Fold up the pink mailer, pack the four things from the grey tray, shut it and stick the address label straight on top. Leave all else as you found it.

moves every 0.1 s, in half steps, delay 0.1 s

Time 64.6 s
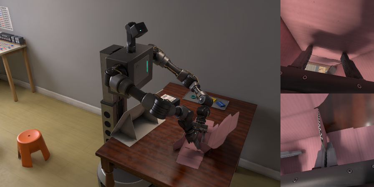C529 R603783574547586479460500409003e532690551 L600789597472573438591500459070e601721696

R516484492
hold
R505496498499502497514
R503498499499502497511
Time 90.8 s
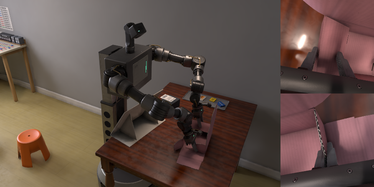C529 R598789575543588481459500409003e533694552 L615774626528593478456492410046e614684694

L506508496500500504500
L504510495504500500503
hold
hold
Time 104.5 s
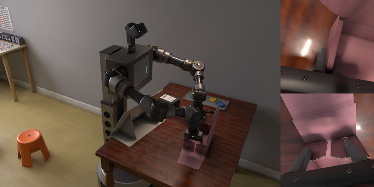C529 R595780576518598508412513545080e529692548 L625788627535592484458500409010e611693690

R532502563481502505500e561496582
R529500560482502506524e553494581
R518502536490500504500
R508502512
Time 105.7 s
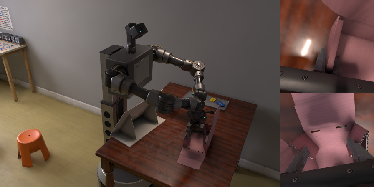C529 R599777584514599494411516543094e540688560 L625788627535592484458500409010e611693690

R488474467517468505460
R488474467517468505473
R486478462516468504500
R482486460514468504500
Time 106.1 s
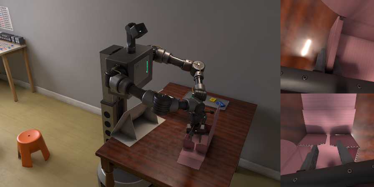C529 R594770575511599510403509521045e533683550 L625788627535592484458500409010e611693690

R484494461507468505500
R485502463498466504500
R484510465495464502500
R483514463494464500500
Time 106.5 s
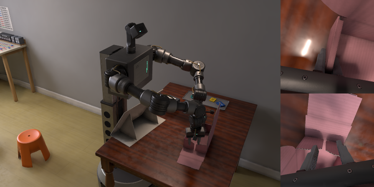C529 R590769567505599515400506496045e530680546 L625788627535592484458500409010e611693690

R482516460494466500500
R482518460494466500500
R484520461493464501500
R483520463493464501500e499488497
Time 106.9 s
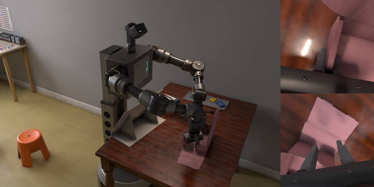C529 R585772559502599511405506469045e528679544 L625788627535592484458500409010e611693690

R481520462494466500500e493490491
R482518460496466500500
R482520460496464500500
R484518461494464500500
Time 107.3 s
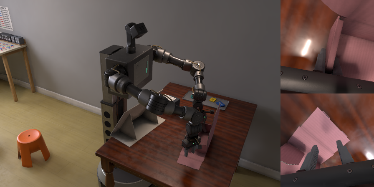C529 R581776551500600507417504445045e527678543 L625788627535592484458500409010e611693690

R482518460493466501500
R481518462493466501500
R481520462494464500500
R482520460494464500500
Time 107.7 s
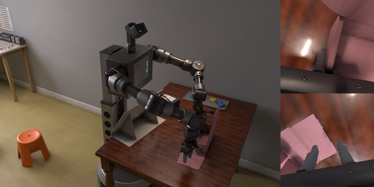C529 R576779542498600502435500424045e525678541 L625788627535592484458500409010e611693690

R482520460494466500500
R484518465496468500500e484512487
R491512479497480501500e490512492
R498506490e495508496
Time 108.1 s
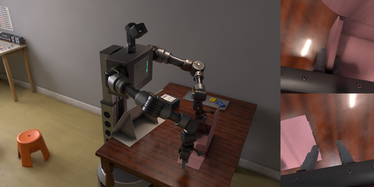C529 R572783535499600498455497411045e522679539 L625788627535592484458500409010e611693690

Re498500499
hold
hold
R503518499
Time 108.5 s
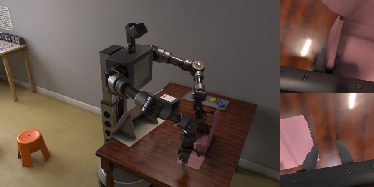C529 R572783534499600497456497410045e522680538 L625788627535592484458500409010e611693690

R502534501
R500536500
R503528499
R503520499
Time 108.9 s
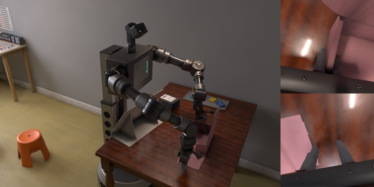C529 R571789534499600497456497410045e522683539 L625788627535592484458500409010e611693690

R504514502
R507508505
R507504509
R508504512
